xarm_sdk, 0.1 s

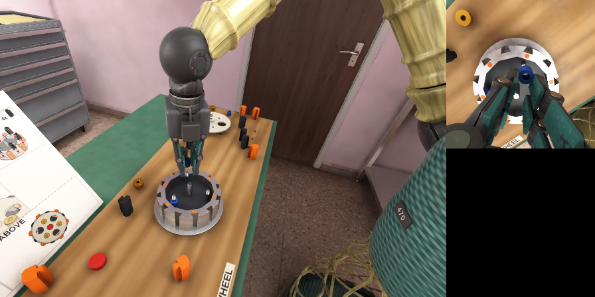R 673 51 135, -1 0 -100, -83 -55 1, 17. Camera 518 389 463, 18 -78 -60, -95 -30 10
arm.set_servo_cartesian([673.3, 50.7, 134.9, 179.3, 0.3, -56.3])
arm.set_gripper_position(127)

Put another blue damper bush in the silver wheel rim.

arm.set_servo_cartesian([672.7, 51.2, 121.7, 179.5, 0.4, -56.2])
arm.set_gripper_position(0)
